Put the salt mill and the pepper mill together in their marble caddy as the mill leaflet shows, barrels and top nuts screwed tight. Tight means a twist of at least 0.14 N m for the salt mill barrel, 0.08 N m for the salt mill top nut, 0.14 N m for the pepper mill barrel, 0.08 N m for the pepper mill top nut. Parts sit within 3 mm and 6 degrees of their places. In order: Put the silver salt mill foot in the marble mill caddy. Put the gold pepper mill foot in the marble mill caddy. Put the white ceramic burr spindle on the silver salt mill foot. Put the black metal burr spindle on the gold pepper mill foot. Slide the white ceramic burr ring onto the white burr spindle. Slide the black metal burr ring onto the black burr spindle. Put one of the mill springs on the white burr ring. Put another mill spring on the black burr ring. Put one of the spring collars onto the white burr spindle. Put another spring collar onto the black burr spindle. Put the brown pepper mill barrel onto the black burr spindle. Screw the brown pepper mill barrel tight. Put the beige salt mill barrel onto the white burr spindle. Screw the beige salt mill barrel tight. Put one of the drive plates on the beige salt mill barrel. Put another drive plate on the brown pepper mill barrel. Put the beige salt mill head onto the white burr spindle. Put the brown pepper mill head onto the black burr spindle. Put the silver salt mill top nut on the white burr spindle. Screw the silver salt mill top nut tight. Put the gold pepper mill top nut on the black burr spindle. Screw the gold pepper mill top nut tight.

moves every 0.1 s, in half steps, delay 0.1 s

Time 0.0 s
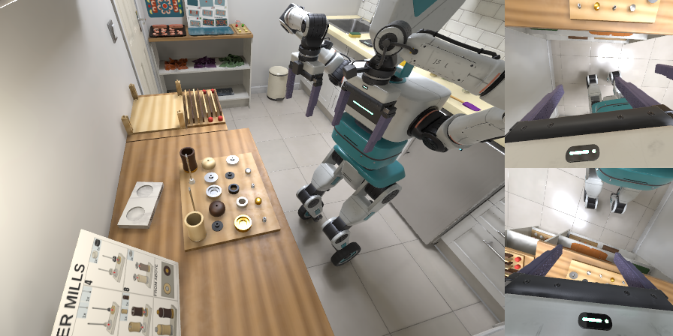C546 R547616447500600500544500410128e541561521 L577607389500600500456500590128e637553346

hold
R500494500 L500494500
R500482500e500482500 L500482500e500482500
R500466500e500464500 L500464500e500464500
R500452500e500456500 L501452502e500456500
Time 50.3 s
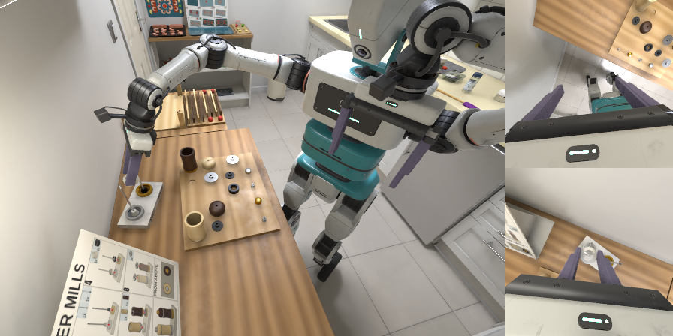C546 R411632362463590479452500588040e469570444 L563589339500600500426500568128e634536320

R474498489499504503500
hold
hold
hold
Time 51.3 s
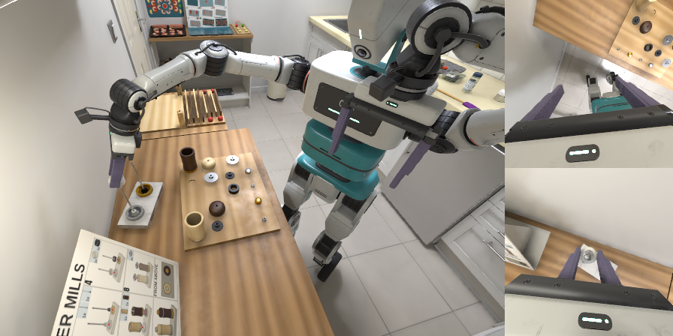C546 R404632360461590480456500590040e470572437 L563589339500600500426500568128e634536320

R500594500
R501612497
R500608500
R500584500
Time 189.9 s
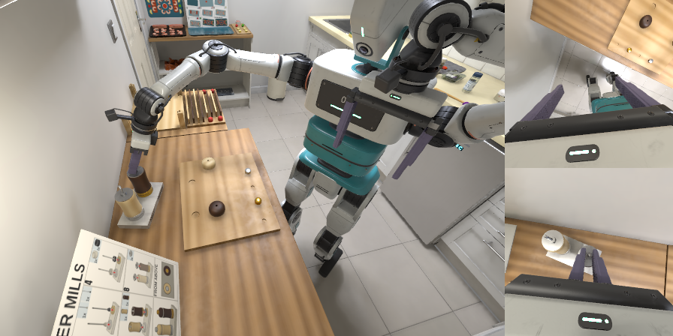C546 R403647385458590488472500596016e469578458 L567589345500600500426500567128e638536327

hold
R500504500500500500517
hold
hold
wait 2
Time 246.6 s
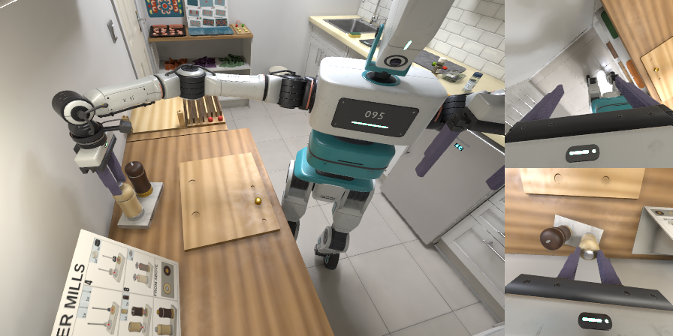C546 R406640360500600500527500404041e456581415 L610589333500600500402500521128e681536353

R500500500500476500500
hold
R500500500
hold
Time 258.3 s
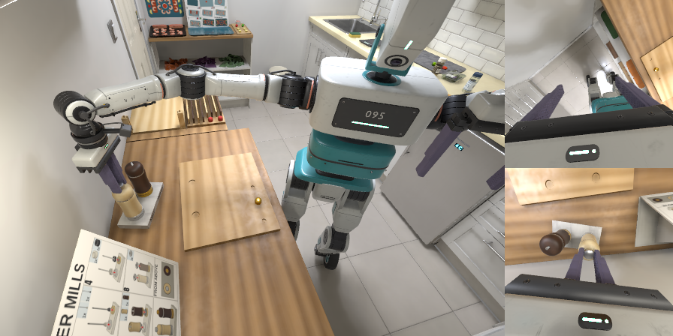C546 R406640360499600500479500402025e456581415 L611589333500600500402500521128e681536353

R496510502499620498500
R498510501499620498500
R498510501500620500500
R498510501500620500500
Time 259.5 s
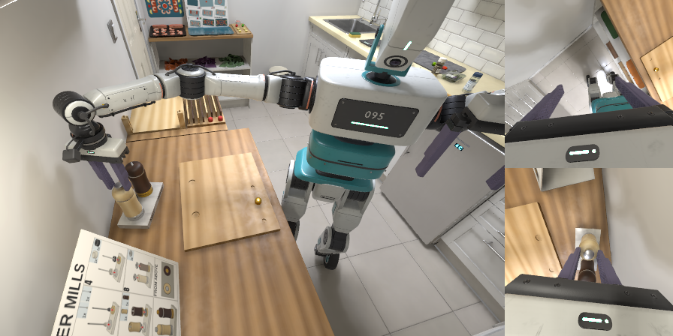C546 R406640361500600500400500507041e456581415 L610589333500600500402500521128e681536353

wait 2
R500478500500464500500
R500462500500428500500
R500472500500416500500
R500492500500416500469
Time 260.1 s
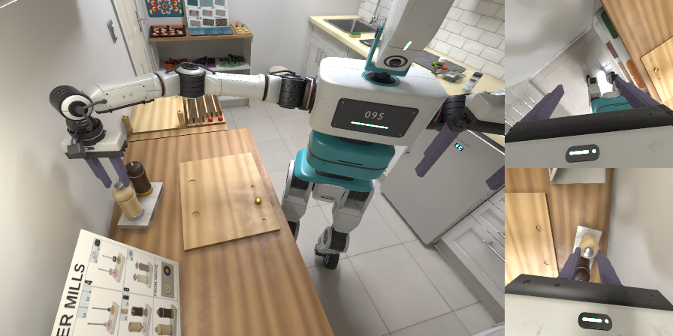C546 R406636360500600500402500481041e457580415 L610589333500600500402500521128e681536353

R500500500500416500500e501492502
R500500500500414500500
R502498499500414500500
R500502500502416499500
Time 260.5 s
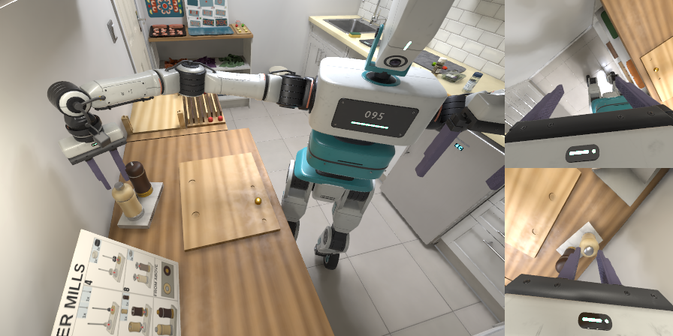C546 R406635360500600499433499426032e457579415 L610589333500600500402500521128e681536353

R498502501502416499500
R500500500500414500500
R500500500500414500500
R500500500500416500500
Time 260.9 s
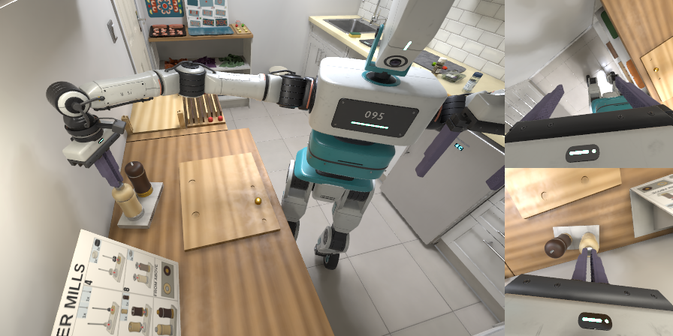C546 R405635361500600500499500400009e457579414 L610589333500600500402500521128e681536353

R500502500500416500500
R500506500500420500500
R500512500500450500500
R498516501
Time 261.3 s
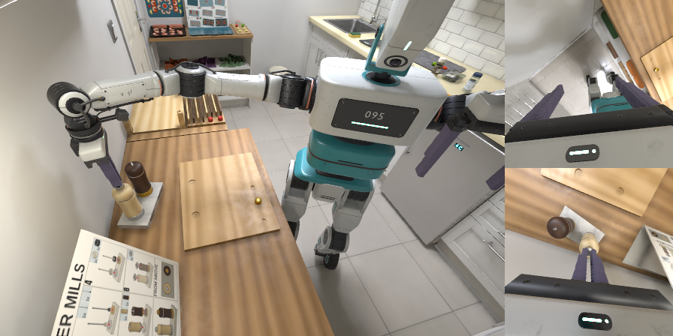C546 R405635361500600500551500414009e457580414 L610589333500600500402500521128e681536353

R498512501500498500500
hold
hold
R496518500503550501500
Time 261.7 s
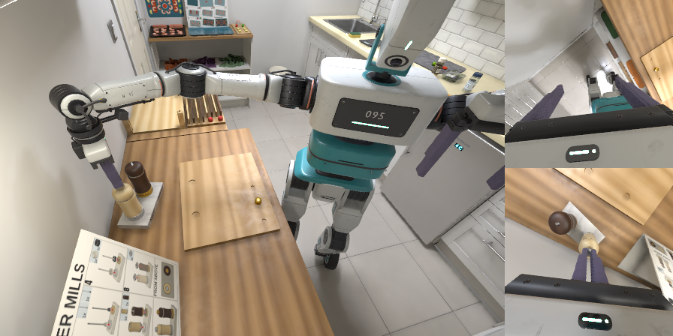C546 R406636360500600500558500418009e457580414 L611589333500600500402500521128e681536353

R494526501504598500500
R491536505504618500500e502504495
R489542506504620500500e501506497
R489544506503620501500e498506501
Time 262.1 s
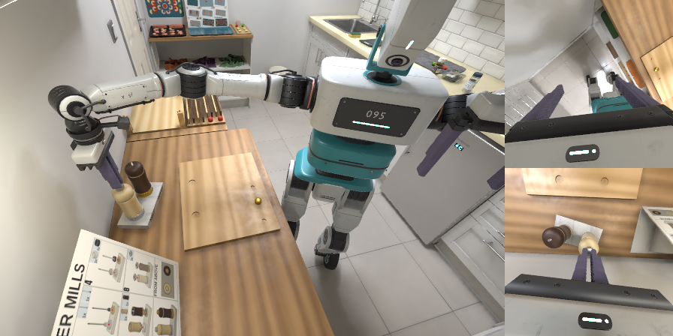C546 R406637360500600501505501400009e457580412 L611589333500600500402500521128e681536353

R488544507503620501500
R489544508503620501500
R490544508504620500500
R490544508504622500500
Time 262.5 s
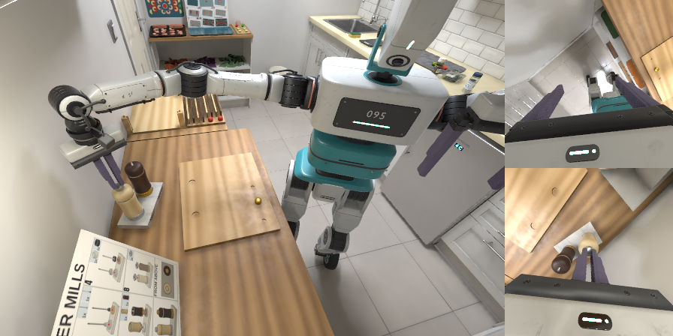C546 R405636360499600500427500432010e457579412 L612589333499600500402499521128e681536353

R489546506503622501500
R489546506503620501500
R489544506503612501500
R489544506503572501500
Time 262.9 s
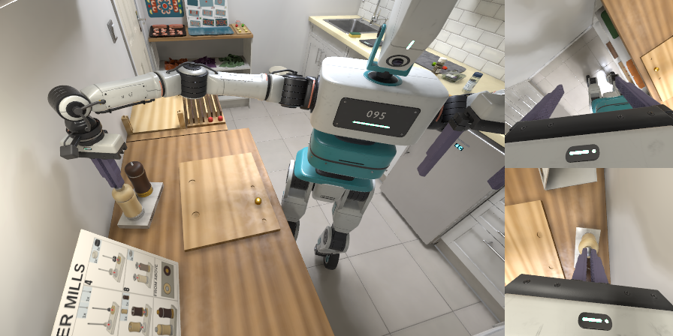C546 R405637360500600501401500513009e457580411 L612589333499600500402499521128e681536353

R489544506503530501500
hold
hold
R494518506
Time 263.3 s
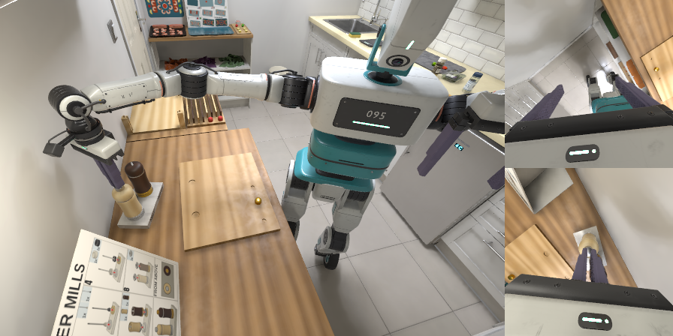C546 R406637360500600500410500543009e457580412 L612589333499600500402500521128e681536353

R498494505
R498482501500502500500
R504472500
R514476501
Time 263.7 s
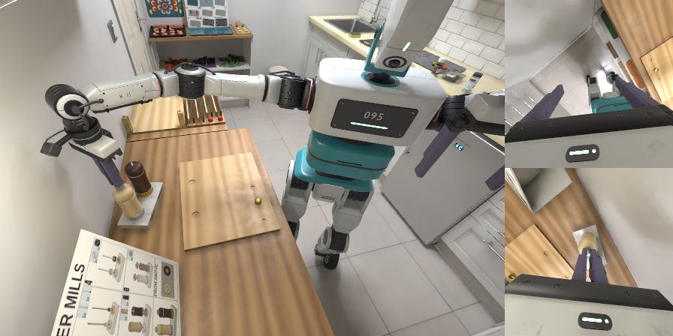C546 R405634361500600501410500544009e457579413 L610589333500600500402500521128e681536353

R527490499498500501536
R552508499
R580520500
R598528501
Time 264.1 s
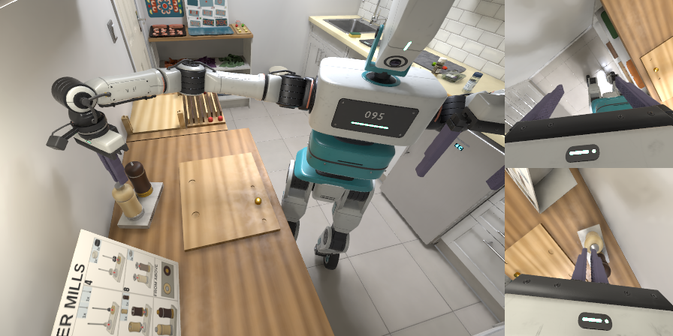C546 R412633360500600500410500544020e456580419 L610589333500600500402500521128e681536353

R605530500
R605532500
R605532500
R607532501
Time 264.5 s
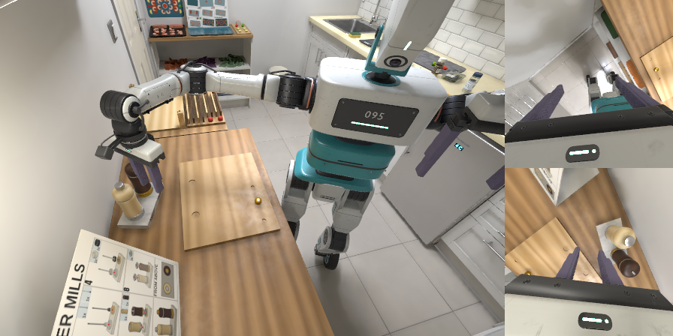C546 R434639360499600500410499544045e456586431 L610589333500600500402500521128e681536353

R607532501
R605532500
R606532499
R606532499
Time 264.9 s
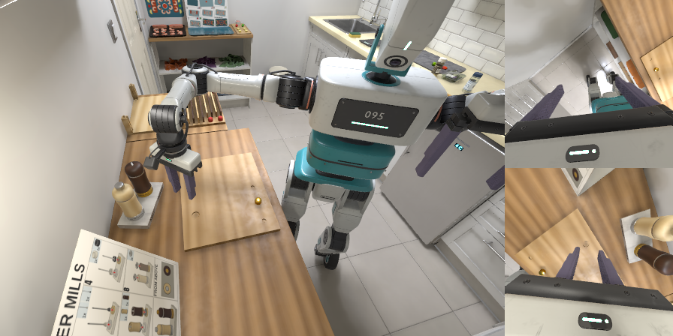C546 R459646360499600500410499544045e456589434 L610589333500600500402500521128e681536353

R605532500
R605532500e498486476 Le502500499
R606532499e499478464
R606530497
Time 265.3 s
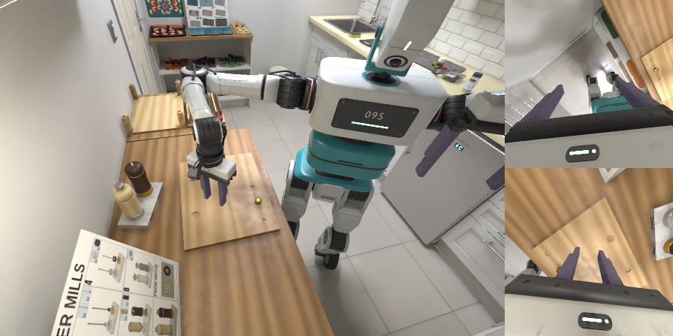C546 R479652360499600500410499544045e455587431 L610589333500600500402500521128e681536353

R605532500
R605532500
R605530500
R600528500
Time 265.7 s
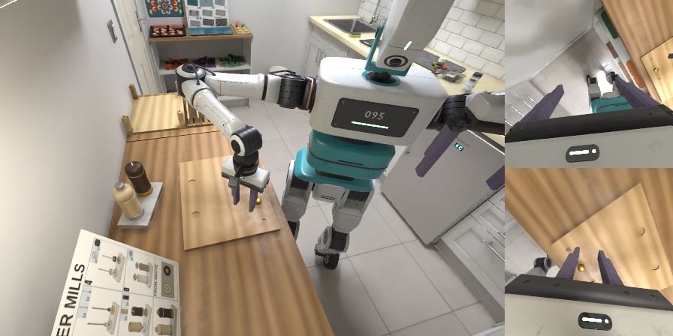C546 R505660360499600500410499544045e457582413 L610589333500600500402500521128e681536353

R593528499e525480409
R572522499
R548514496
R524506498
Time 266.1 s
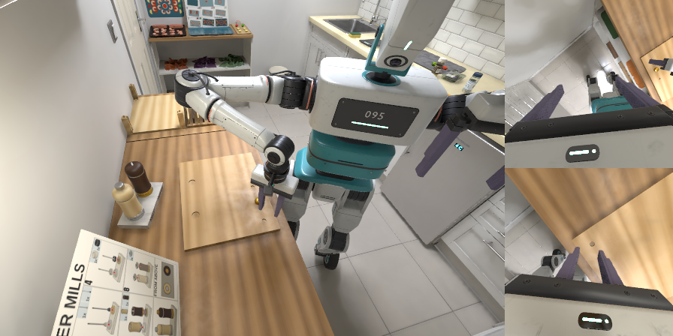C546 R522665360499600500410499544045e461579399 L610589333500600500402500521128e681536353

hold
R500500500
hold
hold
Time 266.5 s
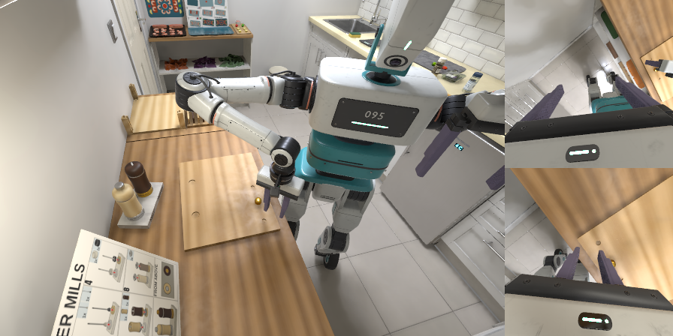C546 R525665360500600500410500544045e462579396 L610589333500600500402500521128e681536353

hold
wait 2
B500500495
B500500481
B500500463
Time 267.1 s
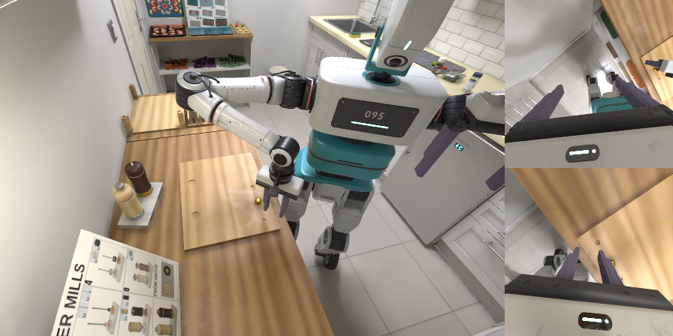C546 R523665362500600500411500546045e461579399 L608589332500600500403500523128e680536351

B500500449
R498500501 L496500500 B500500443
B500500446
L500500500 B500500457
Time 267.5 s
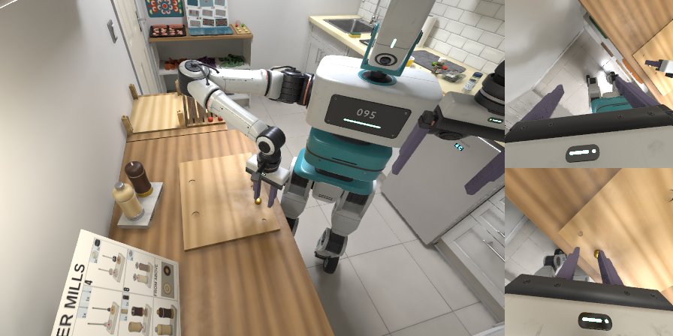C546 R514665374500600500420500559045e459579421 L593589331500600500408500539128e666536338

B500500475
hold
R502500499 L504500500
hold
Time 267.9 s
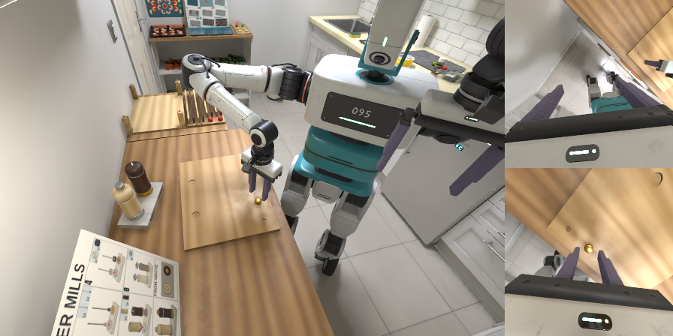C546 R512665378500600500422500563045e459579428 L589589331500600500410500543128e662536335

L500500500
hold
hold
hold
hold
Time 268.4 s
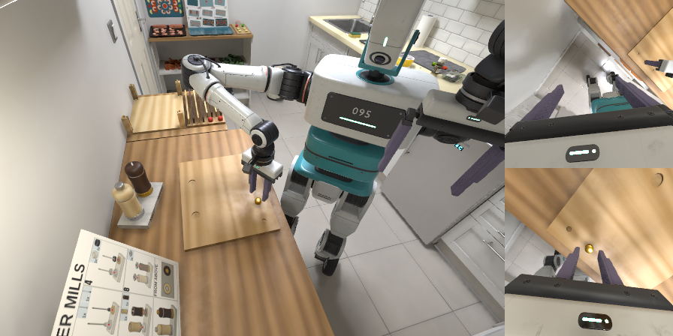C546 R512665377500600500422500563045e459579427 L589589331500600500410500543128e663536335

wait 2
R500510500
R500524500
R499538503
R499544503
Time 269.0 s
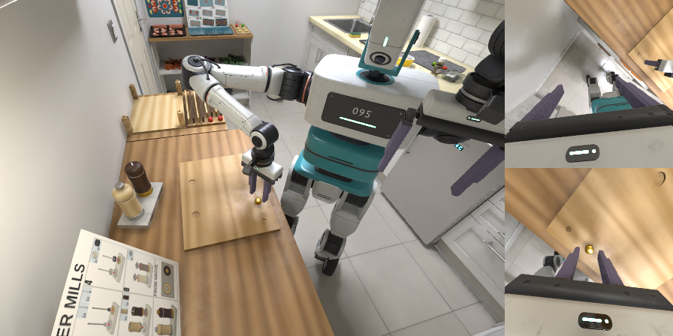C546 R512668377500600500422500563045e459580426 L589589331500600500410500543128e663536335

R500538500
R502528499
R501516502
hold
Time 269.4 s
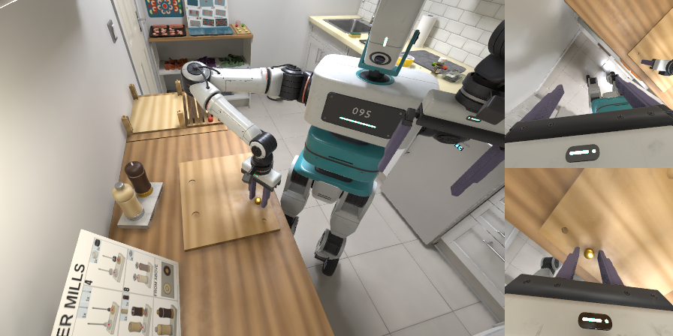C546 R512676378500600500422500563045e459584424 L589589331500600500410500543128e663536335

hold
R500498500500498500467
hold
hold
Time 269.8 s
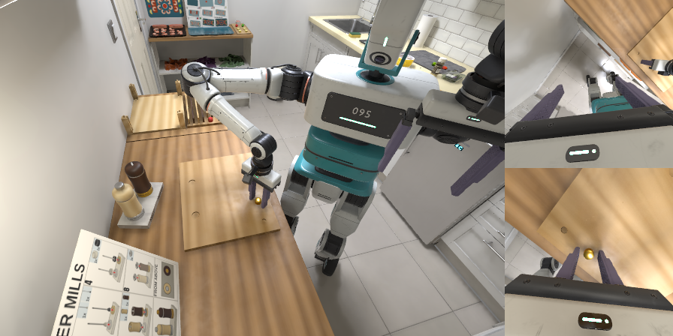C546 R512677378500600500422500562044e459584424 L589589331500600500410500543128e663536335

hold
hold
hold
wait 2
R491488500500494500500
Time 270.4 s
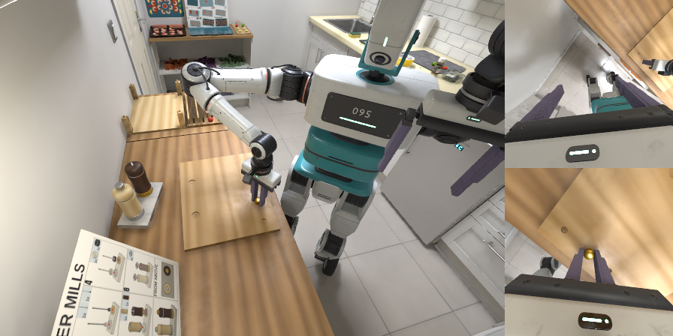C546 R512677378500600500422500562025e459584424 L589589331500600500410500543128e663536335

R478476501500484500500
R451466502500466500500
R424464503500446500500
R406462503500434500500
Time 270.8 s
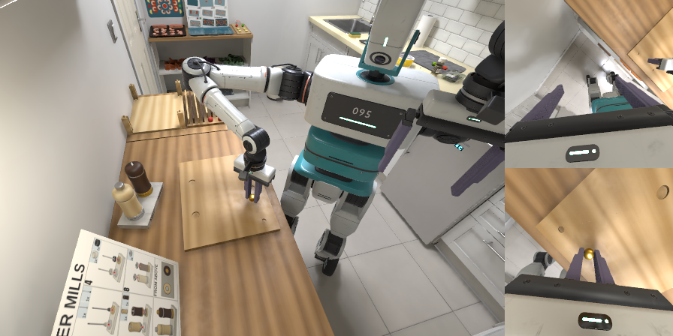C546 R504671378500600500411500546025e458582431 L589589331500600500410500543128e663536335

R402460504500430500500e502498574
R402458504501428502500e504498562
R401458506501428502500e505506552
R401458506501428502500e506504540
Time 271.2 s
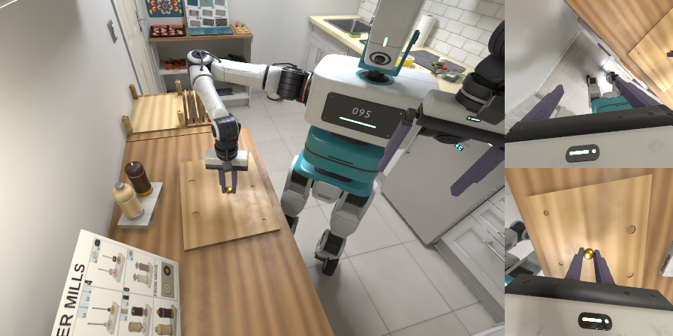C546 R483662379501600500400501496025e458583448 L589589331500600500410500543128e663536335

R400458504501428502500
R399458503501426502500
R400460504501426502500
R400460504501428502500
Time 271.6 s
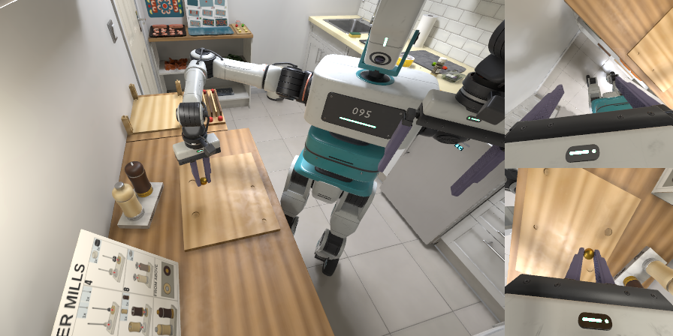C546 R461653380501600500417501444025e459584455 L589589331500600500410500543128e663536335

R402458504499428503500
R401458502499428503500
R399458503501428502500
R400458504501428502500
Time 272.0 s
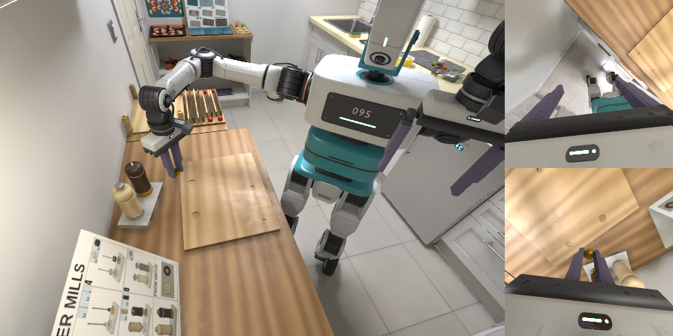C546 R439644382501600500457500410025e459583455 L589589331500600500410500543128e663536335

R399460503500428504500e497472461
R399460503500426504500
R401458502501428502500
R408466502501432502500
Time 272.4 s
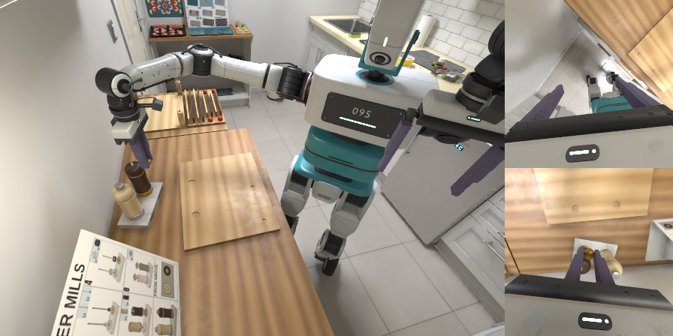C546 R417635383501600499510499401025e458578446 L589589331500600500410500543128e663536335

R416478500500438504500
R441500500500454504500
R470522498502474504500
R487522498
